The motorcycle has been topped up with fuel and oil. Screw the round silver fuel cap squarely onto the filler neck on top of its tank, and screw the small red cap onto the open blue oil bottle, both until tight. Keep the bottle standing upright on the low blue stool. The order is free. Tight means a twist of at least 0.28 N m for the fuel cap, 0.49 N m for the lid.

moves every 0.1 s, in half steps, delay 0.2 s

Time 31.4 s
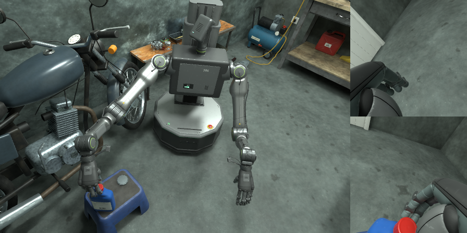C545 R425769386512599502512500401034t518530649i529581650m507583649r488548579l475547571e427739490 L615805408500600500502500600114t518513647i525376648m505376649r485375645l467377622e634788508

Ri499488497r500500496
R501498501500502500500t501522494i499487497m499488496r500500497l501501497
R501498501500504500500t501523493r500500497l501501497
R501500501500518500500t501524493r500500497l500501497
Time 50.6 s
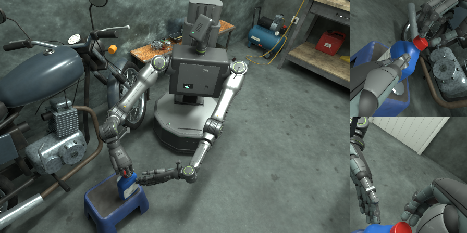C545 R456764410501600501560500420028t517533648i528578649m508579649r488548579l474547571e428754498 L487785434441525577571470564035t566376588i532329616m506318621r479328616l453353601e577750482

R499506499 L501498504
R497508500 L500498506
R497512500t500502500i500498500m499498500
R497516503t501503499i500499500m499499500 L500498506
R497520503t501509498i500497499m500498500r500500498l501500499 L498498504
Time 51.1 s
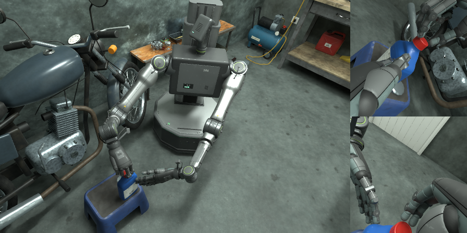C545 R456765409501600500560499420025t517534648i528577649m508576648r488548579l474547571e428754498 L487785434441525577571470564035t566376588i532329616m506318621r479328616l453353601e577750483

R496522504t501514496i499495498m500496499r500500496l501501497
R496526504t501517495i499493498m500494499 L500498503
R497526505t501515496m499493499r500500496l501501497 Li500500499
Ri499494499r500500497l501501497
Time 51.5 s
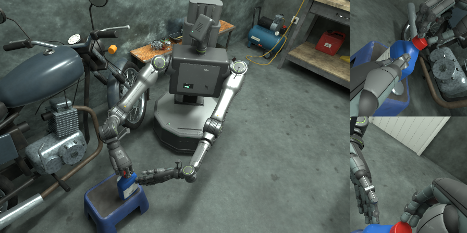C545 R455765409501600499560499420016t518540646i528576648m507572646r488548575l475548568e428754499 L486784434441526577571470564035t566376588i532329616m505317621r479328616l453353601e576750483

Rt501512497m500499500r500500497
R497526503t501509498i499495499m500502501r500501497l500500497
Rt501505498i500496499m500503501r500501497l500500497
Rt501502500i500498500m500504502r500501497
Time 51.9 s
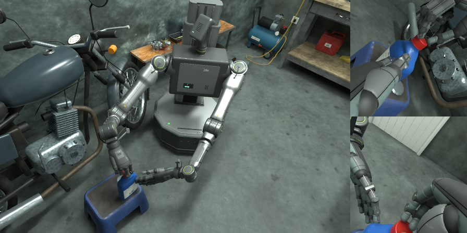C545 R455765409502600500560499420014t518541647i528576648m507570646r488549571l475548564e428754499 L486785434441526577571470564035t566376588i532329615m505317621r479328616l453353601e576750483

Rt500501500i500499500m500505502r500501497l500501498
Rr500501498 L501500501
Rt500501500r500501499
hold
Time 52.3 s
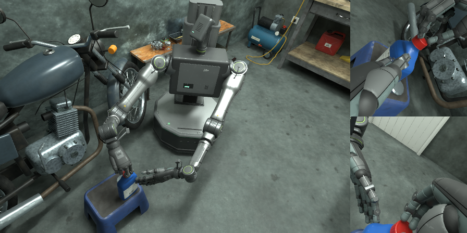C545 R455765409502600500560499420015t518541646i528576648m507571646r488550568l474549561e428754499 L486785434441526577571470564035t566376588i532329615m505317621r479328616l453353601e576750483

Ri499498500
Rt500502500m501503502
Rr499501499
hold
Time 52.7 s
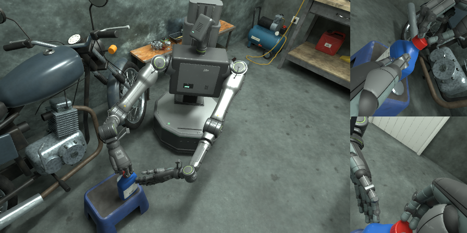C545 R455765409501600500560499420015t518540646i528576648m507571646r488550568l474549561e428754499 L486785434441526577571471564035t566376588i532329615m505317621r479328616l453353601e576750483

hold
R500524503
R500516503t501501500
R501508501m500504502
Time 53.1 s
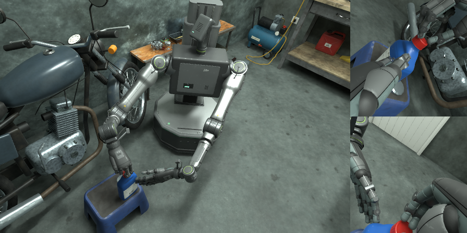C545 R455765409501600500560499420015t518540647i528576648m507571646r488551567l474549561e428754499 L486785434441526577571470564035t566376588i532329615m505317621r479328616l453353601e576750483

R500504500t500499500i500499500m500505502r500499502l501499502
R503500500t500495501i500501501m500506502r501496504l502497504
Rt500493502i500503501m500507503r500498506l500498505
R501504501t500493502m500507503l500499504 Lm499500500
